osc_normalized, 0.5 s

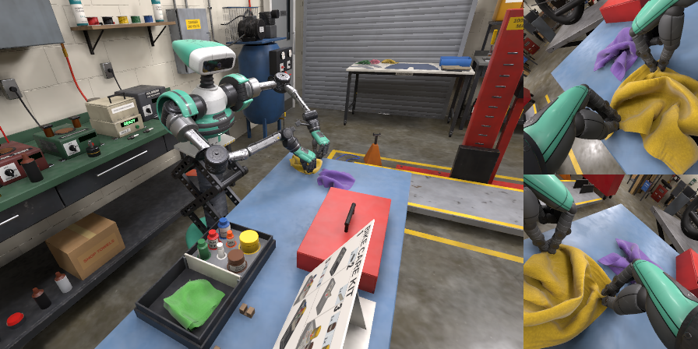R 533 115 17, -4 12 -99, 95 32 1, 0, tips 15 38 126, 23 50 126, 8 50 125, -10 40 64, -21 40 58. L 517 260 17, -4 -14 -99, -94 33 0, 0, tips 15 -39 125, 24 -48 125, 6 -48 126, -10 -40 66, -22 -39 59. Base. Camera 1037 -955 663, -51 70 -49, 82 56 -5

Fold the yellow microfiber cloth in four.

[-0.023, -0.041, 0.180, 0.042, 0.017, -0.018, 1.00, 0.000, 0.011, -0.007, 0.000, 0.000, 0.000, 0.000, 0.000, 0.000, 0.001, -0.001, -0.023, -0.003, 0.004, -0.023, -0.019, -0.002, 0.187, -0.039, 0.013, 0.023, 1.00, 0.017, -0.155, -0.077, -0.028, 0.075, -0.032, -0.011, 0.080, -0.048, 0.000, -0.001, -0.019, 0.006, 0.001, -0.022, 0.000, 0.000, 0.000]
